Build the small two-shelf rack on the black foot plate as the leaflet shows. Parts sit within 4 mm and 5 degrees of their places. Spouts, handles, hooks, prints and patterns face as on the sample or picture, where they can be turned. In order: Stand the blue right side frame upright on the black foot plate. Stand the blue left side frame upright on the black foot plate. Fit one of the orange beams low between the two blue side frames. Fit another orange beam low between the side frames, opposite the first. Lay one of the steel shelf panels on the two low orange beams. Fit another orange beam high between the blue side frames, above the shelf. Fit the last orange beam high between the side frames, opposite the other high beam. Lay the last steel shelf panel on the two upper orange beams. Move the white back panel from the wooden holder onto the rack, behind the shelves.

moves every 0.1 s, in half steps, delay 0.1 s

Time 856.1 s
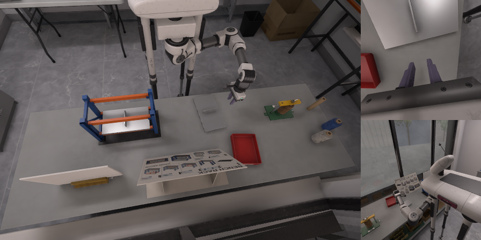C564 R587719391494600499475499597029e586671482

B497451500
B497452500
B497452500
B498453500
B498454500
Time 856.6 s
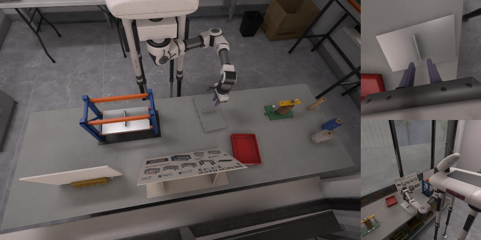C564 R563719388494600499475499597029e562671478

B498456500
B498457500
B498459500
B498460500
B498462501
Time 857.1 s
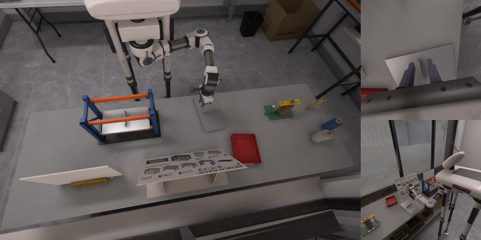C564 R539719384494600499475499597029e536671474

B498464501
B498467500
B498470500
B499472500
B499475500
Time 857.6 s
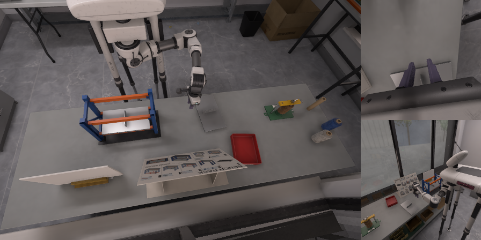C564 R524719382494600499475499597029e522671472

B499478500
B499481500
B499484500
B499487500
B499490500
